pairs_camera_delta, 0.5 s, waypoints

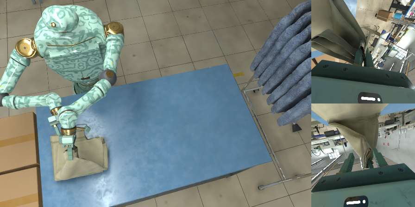R -481 170 1303, 40 91 -12, 90 -37 23, 56. L -407 257 1158, -2 97 26, 19 26 -95, 6. Base. Camera 1497, 6 -42 -91

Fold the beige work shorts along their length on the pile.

R: position x=+37 y=+18 z=-23 rotation rx=-0.7 ry=+2.6 rz=+5.7 grip=+16 | L: position x=+0 y=-1 z=-1 rotation rx=-0.2 ry=+0.2 rz=-0.2 grip=+1 | base forward=+0 left=+0 turn_left=+0.0
